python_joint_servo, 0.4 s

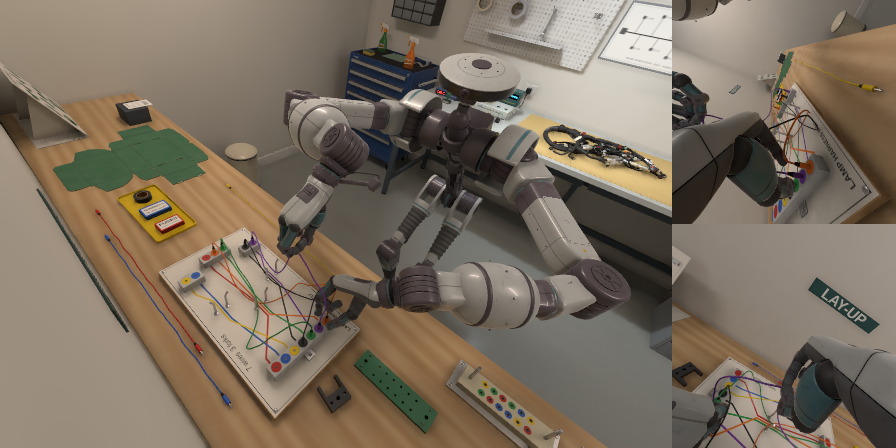R joints 131 26 -82 90 -123 81 -116, 886 4 258, 14 0 -99, 99 0 14, 0, tips 25 56 133, 28 72 135, 9 56 79. L joints 111 48 -79 94 100 -37 -62, 878 111 93, 58 -15 -80, -1 98 -19, 11, tips 21 -36 153, 23 -80 155, 9 -55 90. Torso joints 355. Base. Camera 1207 352 777, -59 -45 -67, -68 72 11
right.servo_j([2.284, 0.461, -1.430, 1.571, -2.145, 1.422, -2.031])
right.gripper.move(0.000)
right.move_thumb(0.025, 0.056, 0.133)
right.move_index(0.028, 0.072, 0.135)
right.move_middle(0.009, 0.056, 0.079)
left.servo_j([1.945, 0.838, -1.372, 1.633, 1.745, -0.649, -1.082])
left.gripper.move(0.011)
left.move_thumb(0.021, -0.036, 0.153)
left.move_index(0.023, -0.080, 0.155)
left.move_middle(0.009, -0.055, 0.090)
torso.move(0.355)
base.move(0.000, 0.000, 0.000)

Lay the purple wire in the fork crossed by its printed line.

right.servo_j([2.284, 0.460, -1.430, 1.570, -2.145, 1.421, -2.031])
right.move_thumb(0.029, 0.076, 0.119)
right.move_index(0.031, 0.053, 0.123)
left.servo_j([2.051, 0.808, -1.407, 1.632, 1.710, -0.836, -0.978])
left.gripper.move(0.010)
left.move_middle(0.009, -0.055, 0.092)
